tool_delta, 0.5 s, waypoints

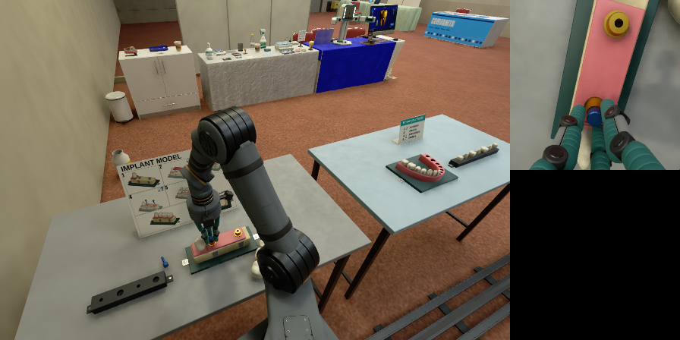R -156 715 485, 0 100 -1, 98 0 -19, 21. Base. Camera 813, 0 64 77, 100 0 0

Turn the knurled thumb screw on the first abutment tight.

R500500500500500500490 B500500500
